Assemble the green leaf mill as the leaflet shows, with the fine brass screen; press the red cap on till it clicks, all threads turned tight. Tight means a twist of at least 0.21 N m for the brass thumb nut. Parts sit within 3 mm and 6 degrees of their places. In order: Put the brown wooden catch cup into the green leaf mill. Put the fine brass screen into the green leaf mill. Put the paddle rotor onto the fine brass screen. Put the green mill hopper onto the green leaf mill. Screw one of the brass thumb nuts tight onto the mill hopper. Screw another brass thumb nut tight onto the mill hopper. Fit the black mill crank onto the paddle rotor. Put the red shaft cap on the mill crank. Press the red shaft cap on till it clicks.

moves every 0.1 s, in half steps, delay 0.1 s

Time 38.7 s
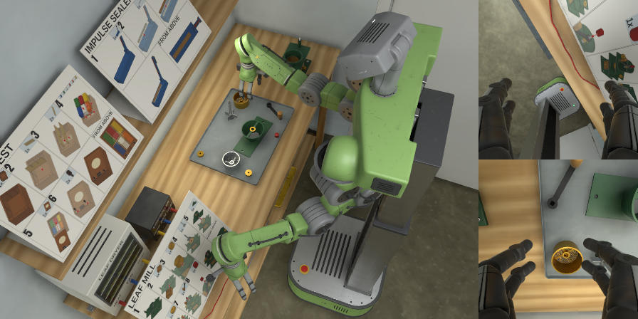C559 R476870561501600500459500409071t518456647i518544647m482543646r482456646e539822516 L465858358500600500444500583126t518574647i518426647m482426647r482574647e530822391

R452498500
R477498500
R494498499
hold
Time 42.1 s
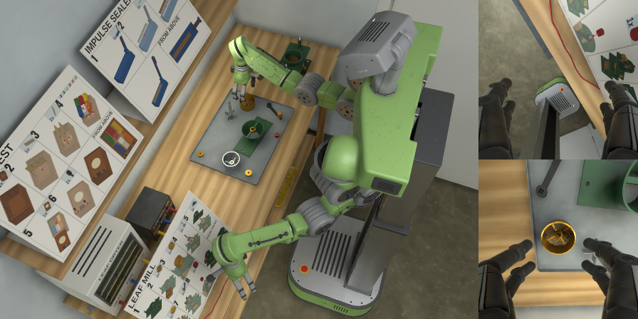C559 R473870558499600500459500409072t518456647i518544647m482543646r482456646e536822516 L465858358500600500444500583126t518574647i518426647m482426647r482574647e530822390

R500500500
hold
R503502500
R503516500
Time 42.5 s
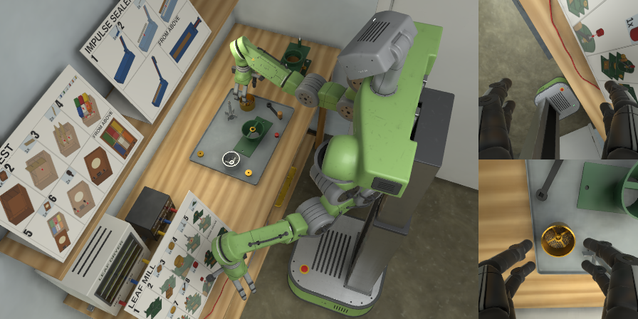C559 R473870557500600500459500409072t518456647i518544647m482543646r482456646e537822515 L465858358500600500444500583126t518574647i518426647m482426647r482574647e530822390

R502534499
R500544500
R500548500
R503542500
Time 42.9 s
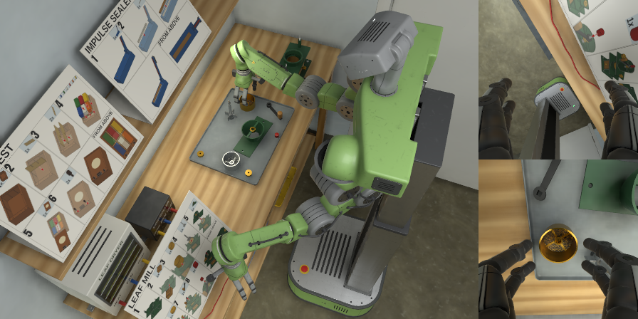C559 R473877557500600500459500409072t518456647i518544647m482543646r482456646e537825515 L465858358500600500444500583126t518574647i518426647m482426647r482574647e530822390

R503532500
R502518499
hold
hold
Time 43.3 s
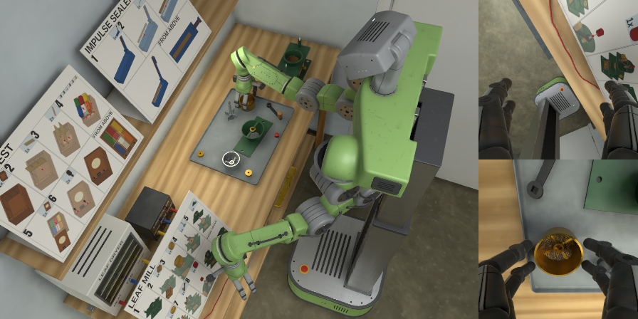C559 R473884558500600500459500409072t518456647i518544647m482543646r482456646e537828515 L465858358500600500444500583126t518574647i518426647m482426647r482574647e530822390

hold
Rt500503500i500497500m500497500r500503500
R503498500t500509500i500492500m500491500r500509500
Rt500512500i500488500m500488500r500512500
Rt500512500i500488500m500488500r500512500
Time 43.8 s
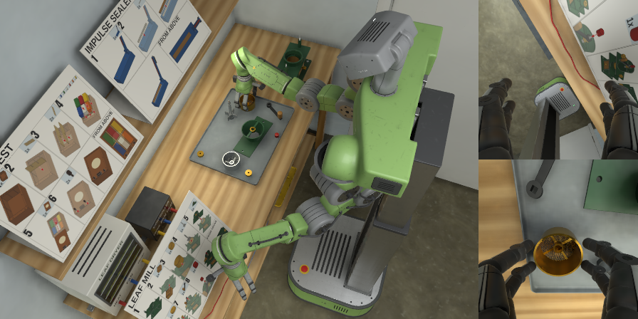C559 R473884557500600500459500409066t518459647i518541647m482541646r482459646e538828515 L465858358500600500444500583126t518574647i518426647m482426647r482574647e530822390

Rt500504499i500494499m500494499r500505499
Rt500514497i500479496m500480496r500519496
Rt500524493i500465489m500466489r500533490
Rt500527491i500461486m500462486r500537487
Ri500462487m500463487
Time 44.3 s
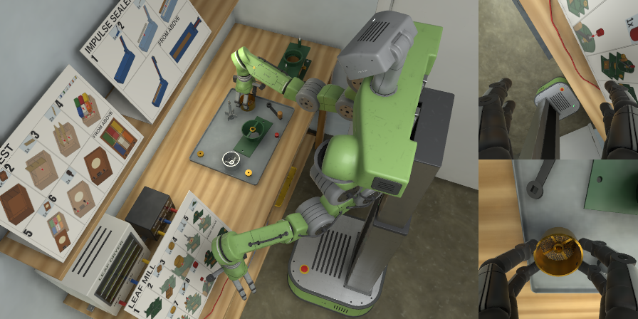C559 R473884558500600500459500409055t519465646i518536647m482534646r482466646e538828515 L465858358500600500444500583126t518574647i518426647m482426647r482574647e530822390

hold
R502494499t499526492
R502480499
R502466503
R509464515500504500500
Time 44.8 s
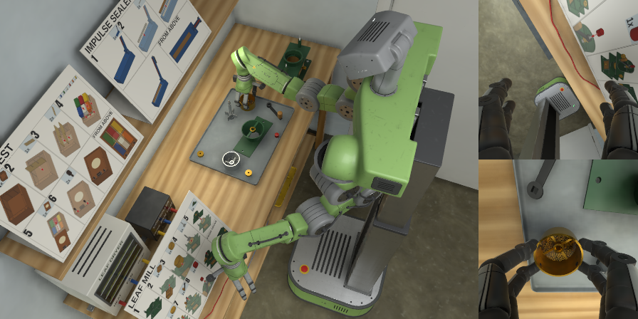C559 R473883557500600500459500409054t519466646i518536646m482534646r482466646e538828515 L465858358500600500444500583126t518574647i518426647m482426647r482574647e530822390

R519466531500508500500
R533462553500512500500
R544456572500516500500
R554452585500520500500
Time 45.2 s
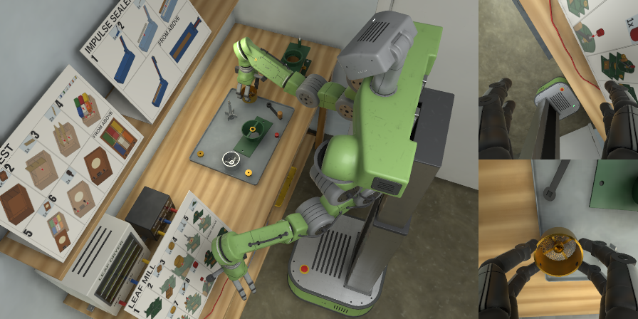C559 R477875564499600500455500411054t519466646i518536646m482534646r482466646e538825518 L465858358500600500444500583126t518574647i518426647m482426647r482574647e530822390

R559448591500522500500
R566448591499522498500
R572448589500522500500
R578456581502522499500
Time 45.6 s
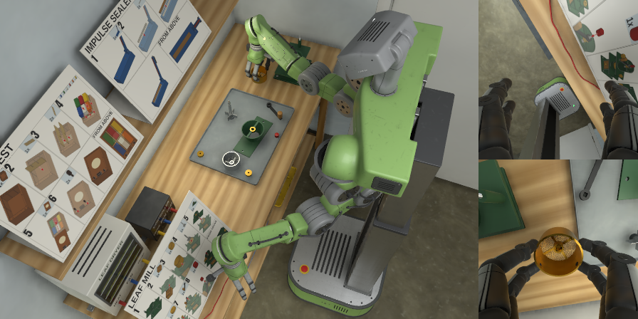C559 R489865583499600500441499419054t519466646i518536646m482534646r482466646e541818528 L465858358500600500444500583126t518574647i518426647m482426647r482574647e530822390

R587464576502524499500
R596480567502524499500
R601494558500524500500
R593504541500520500500
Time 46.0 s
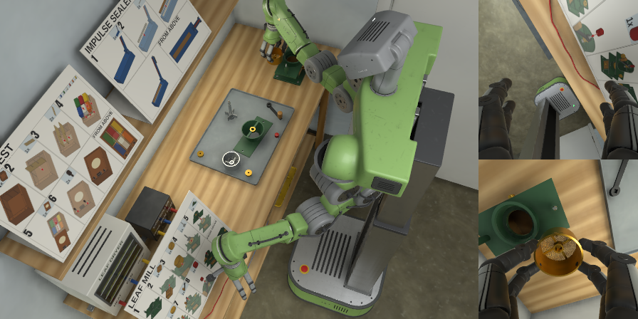C559 R508858600499600500428500431054t519466646i518536646m482534646r482466646e548814536 L465858358500600500444500583126t518574647i518426647m482426647r482574647e530822390

R578504528502514499500
R551508513500510497500
R528510503
R512508499
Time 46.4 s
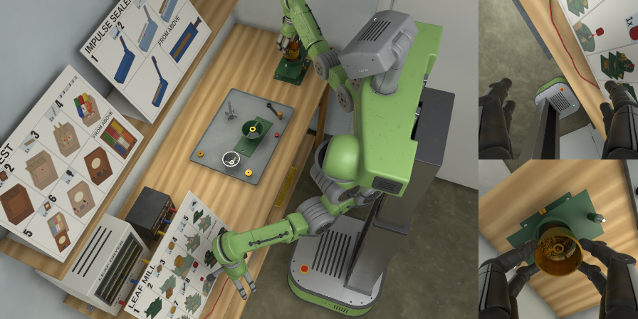C559 R524859607499600500420499440054t519466646i518536646m482534646r482466646e555815539 L466858358500600500444500583126t518574647i518426647m482426647r482574647e530822390

hold
hold
hold
R503498498501500502500
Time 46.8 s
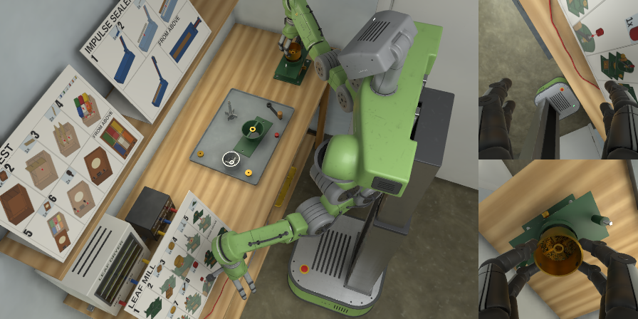C559 R525860607500600500420500440054t519466646i518536646m482534646r482466646e555816539 L465858358500600500444500583126t518574647i518426647m482426647r482574647e530822390

R505500496
R503504498
R502510499
R502514499
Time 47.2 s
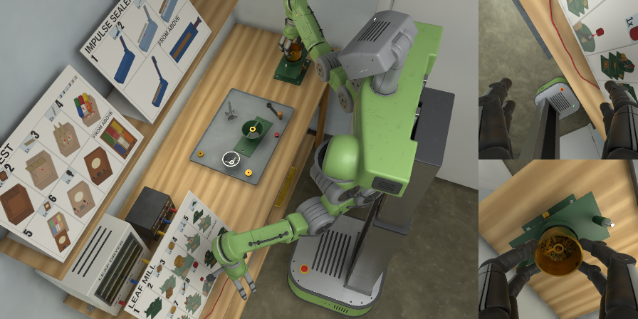C559 R526862607499600500420500440054t519466646i518536646m482534646r482466646e556817538 L465858358500600500444500583126t518574647i518426647m482426647r482574647e530822390

R502516499
R503518498
R503518498
R500516497
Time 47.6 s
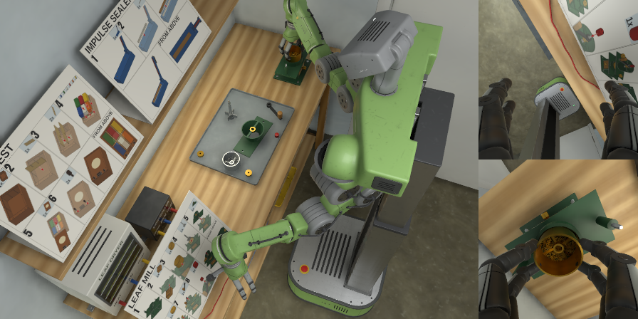C559 R526866607500600500420500440054t519466646i518536646m482534646r482466646e556819538 L465858358500600500444500583126t518574647i518426647m482426647r482574647e530822390

R500514497
R502508499
hold
hold
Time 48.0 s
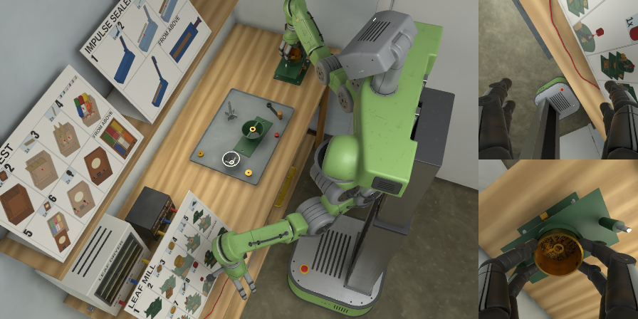C559 R526868607499600500420500440054t519466646i518536646m482534646r482466646e556820538 L465858358500600500444500583126t518574647i518426647m482426647r482574647e530822390

Rt500513497i501480496m501481496r501519496
Rt500501500i500500501m500499500r500501500
Rt500499500i500501500m500501500r500499500
Rt500499500i500501500m500501500r500499500
Rt500498500i500501500m500501500r500499500
R500496497t500498500i500502500m500502500r500498500
R500480497t500495500i500504500m500504500r500495500
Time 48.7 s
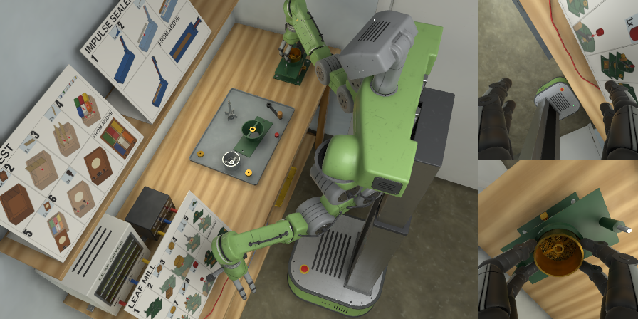C559 R526869607499600500420500440060t519463646i518539647m482537646r482463646e556821538 L465858358500600500444500583126t518574647i518426647m482426647r482574647e530822390

R499462496t499496500m500504500r500495500
R491452485t499498500i500501500r500497500
R479454466m500501500
R459458441
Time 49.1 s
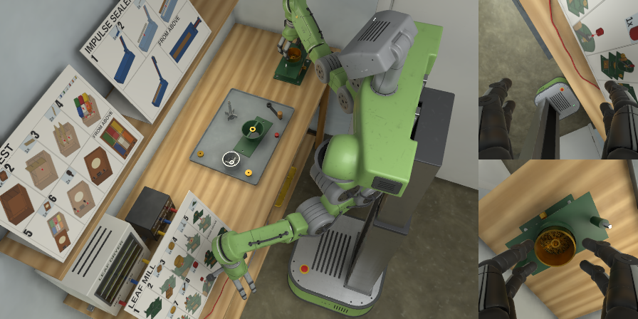C559 R524861605499600501420500440067t518459646i518542647m482541646r482459646e556818537 L465858358500600500444500583126t518574647i518426647m482426647r482574647e530822390

R444466419
R435478404
R432490396
R429506393
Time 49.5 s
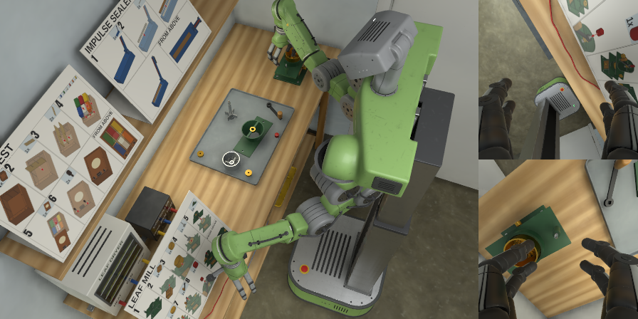C559 R512855588499600501420500440066t518459646i518541647m482541646r482459646e553817528 L465858358500600500444500583126t518574647i518426647m482426647r482574647e530822390

R432520393
R432532396
R430538397
R428540399
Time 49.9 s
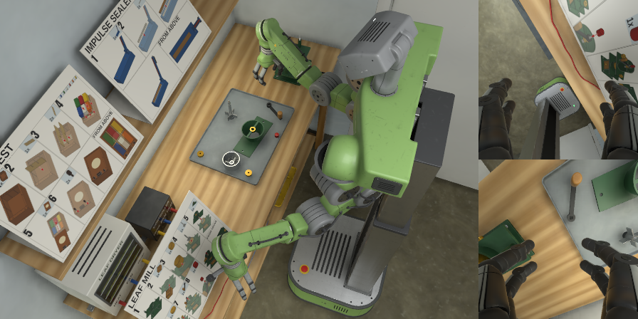C559 R497860566500600501420500440066t518459646i518541647m482541646r482459646e550822516 L465858358500600500444500583126t518574647i518426647m482426647r482574647e530822390

R425538401
R422534406
R418532412
R420528420498500501500
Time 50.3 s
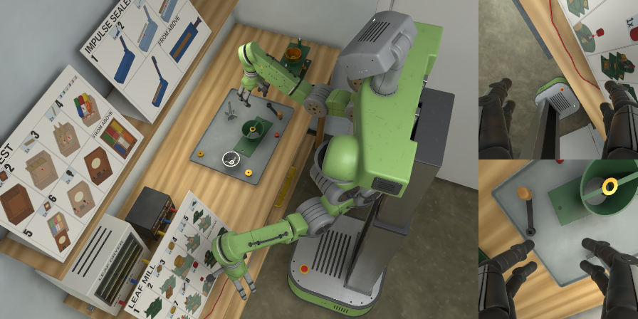C559 R480868545500600501420501440066t518459646i518541647m482541646r482459646e544829509 L465858358500600500444500583126t518574647i518426647m482426647r482574647e530822390

R426524434
R442518451
R461510470
R482502486
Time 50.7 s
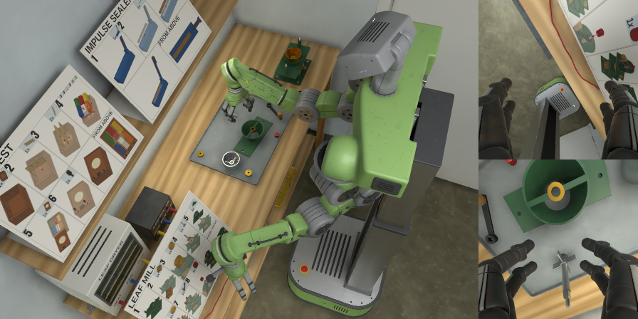C559 R465873532501600500420501440066t518459646i518541647m482541646r482459646e535831505 L465858358500600500444500583126t518574647i518426647m482426647r482574647e530822390

hold
hold
R504500502
R501502502t500503500i500497499m500497500r500503500
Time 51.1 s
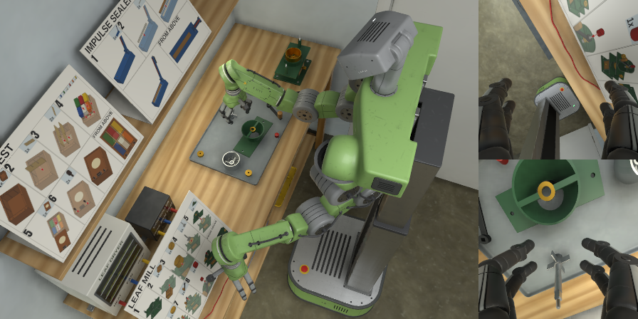C559 R463873531500600500420500440066t518459646i518541647m482541646r482459646e533831505 L465858358500600500444500583126t518574647i518426647m482426647r482574647e530822390

R496504511t500508500i500492499m500492500r500509500
R489508521t500512500i500488500m500488500r500512500
R484512528t500512500i500488500m500488500r500512500
R482514529t500501500i500499500m500498500r500501500
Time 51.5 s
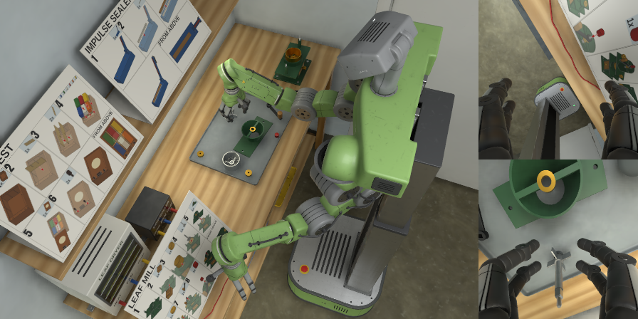C559 R462875534500600500420500440049t518468646i518533646m482533646r482468646e532831506 L465858357500600500444500583126t518574647i518426647m482426647r482574647e530822390

R484512528t500507499i500489498m500489498r500511498
R485512527t500502500i500498500m500498500r500502500
R484512525t500504500i500496500m500496500r500504500
R484510522t500505499i500493499m500492499r500507499
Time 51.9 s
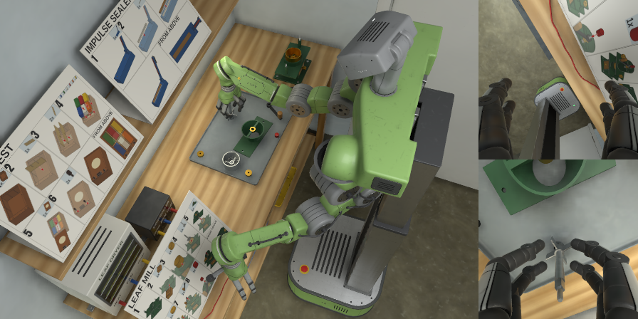C559 R457878540500600500420500440035t518474646i518526646m482525646r482475646e528830510 L465858358500600500444500583126t518574647i518426647m482426647r482574647e530822390

R488506520t500514496i500479494m500479494r500521494
R491504517t500501500i500498500m500498500r500502500
R491500515t500495502i500506502m500507502r500494502
R491498512t500492503
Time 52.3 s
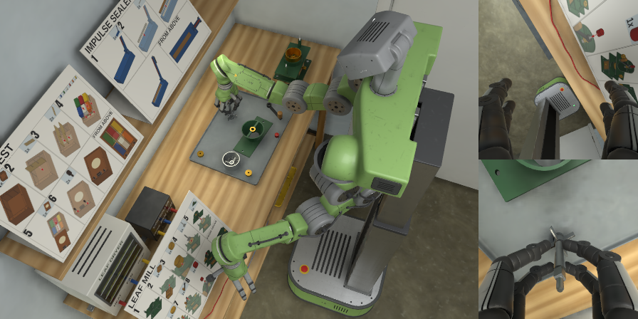C559 R454880544500600500420500440019t518481645i518516644m482515644r482485644e524827513 L465858358500600500444500583126t518574647i518426647m482426647r482574647e530822390

R498498507
hold
R503498500
hold
hold
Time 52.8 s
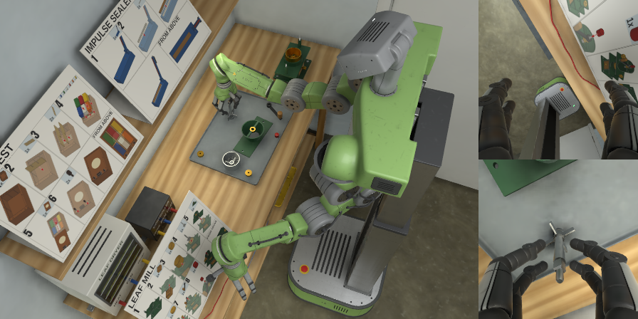C559 R453880546500600500420500440033t518475647i518525646m482525647r482476646e523826514 L465858358500600500444500583126t518574647i518426647m482426647r482574647e530822390

hold
Rt500506500i500495500m500495500r500504500
hold
Rt500506500m500495500r500504500
Rt500506500i500495500m500495500r500504500
Rt500506500i500496500m500495500r500504500
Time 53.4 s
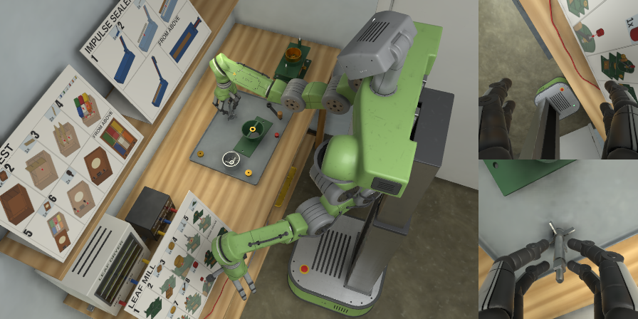C559 R453880546500600500420500440024t518481647i518520646m482520647r482479646e523826514 L465858358500600500444500583126t518574647i518426647m482426647r482574647e530822390

Rt500506500i500495500m500495500r500504500
Rt500506500i500495500m500495500r500504500
Rt500506500i500495500m500495500r500504500
Rt500506500i500495500m500495500r500504500
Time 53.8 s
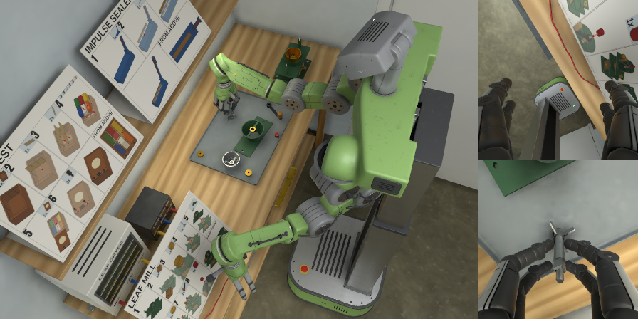C559 R453880546500600500420500440011t518488647i518515646m482515647r482483646e523826514 L465858358500600500444500583126t518574647i518426647m482426647r482574647e530822390

Rt500500499i500501500m500495500r500504500
Ri500500499m500495500r500504500
Ri500500499m500495500r500504500
Rm500495500r500505500
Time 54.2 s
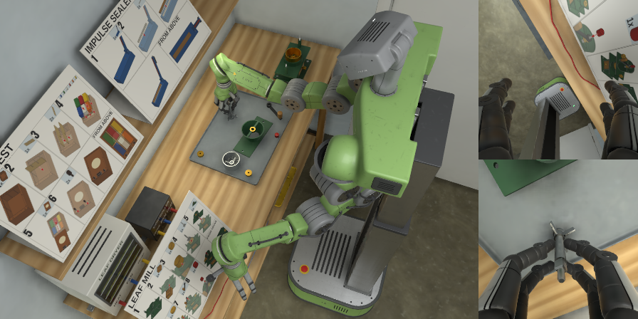C559 R453880546500600500420500440010t518489647i518515647m482509647r482488646e523826514 L465858358500600500444500583126t518574647i518426647m482426647r482574647e530822390

Rm500496500r500505500
Rr500505500
Ri500499500m500498499r500501500
Rt500510496i500485494m500484492r500514493
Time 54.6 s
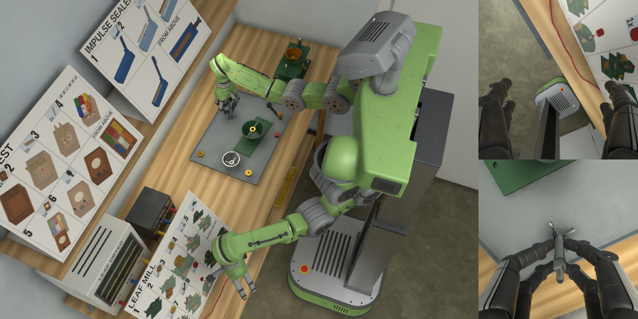C559 R453880546500600500420500440009t518489646i518514646m482505647r482493647e523826514 L465858358500600500444500583126t518574647i518426647m482426647r482574647e530822390

Rt500519490i500472486m500472482r500526483
Rt500525486i500465479m500465475r500534476
Ri500467480r500533477
Ri500467480
hold
R502488499
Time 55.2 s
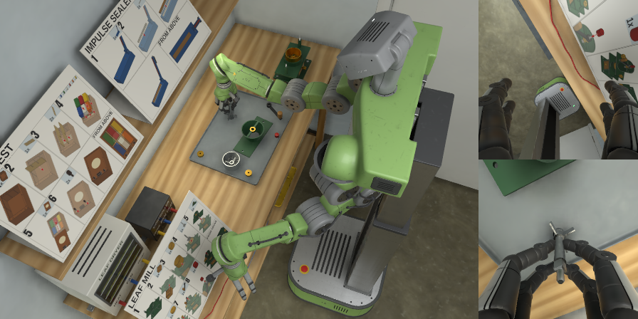C559 R453880546500600500420500440005t518491646i518513646m482503646r482494645e523827514 L465858358500600500444500583126t518574647i518426647m482426647r482574647e530822390

R502470499
R509462508
R523468523
R539472543
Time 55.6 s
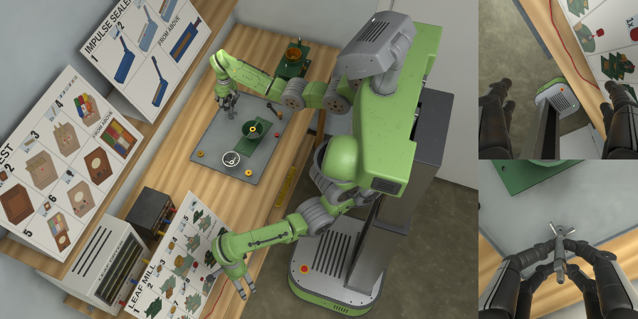C559 R454874547500600500420500440005t518491646i518513646m482503646r482494645e523825514 L465858358500600500444500583126t518574647i518426647m482426647r482574647e530822390

R556470565
R570466583
R579464591
R583462593
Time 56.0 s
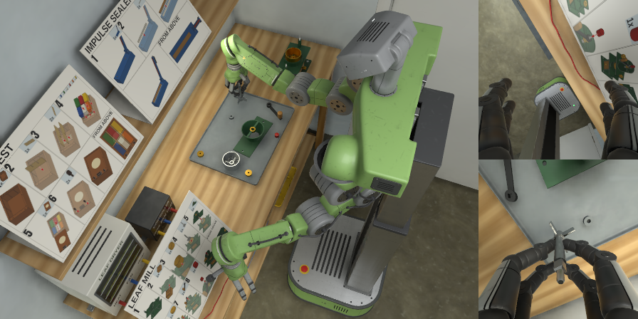C559 R467868562499600500420499440005t518491646i518513646m482503646r482494645e529824519 L465858358500600500444500583126t518574647i518426647m482426647r482574647e530822390

R587458592500498497500
R590458590
R590456587
R594456584500498500500
